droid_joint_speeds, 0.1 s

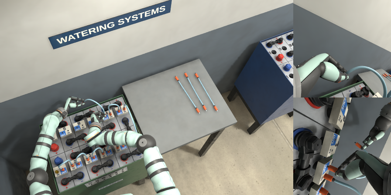R joints 96 17 -96 69 55 -91 67, 658 -24 932, 46 -71 -54, 84 54 2, 0, tips 14 31 105, 13 47 105, 6 38 52. L joints 73 32 -47 45 131 -36 22, 734 71 986, 4 -92 -38, -100 -4 -1, 0, tips 12 -30 106, 14 -46 106, 6 -38 53. Torso joints 229. Base. Camera 13 -87 2394, 43 -12 -90, -23 -97 2

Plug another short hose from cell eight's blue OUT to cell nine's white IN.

[0.00, -0.01, 0.00, -0.03, -0.01, 0.03, -0.02, 1.00, 0.000, 0.000, 0.000, 0.000, 0.000, 0.000, 0.000, 0.000, 0.000, 0.01, -0.03, 0.02, -0.06, 0.02, -0.03, -0.03, 1.00, 0.000, 0.000, 0.000, 0.000, 0.000, 0.000, 0.000, 0.000, 0.000, -0.001, 0.000, 0.000, 0.00]
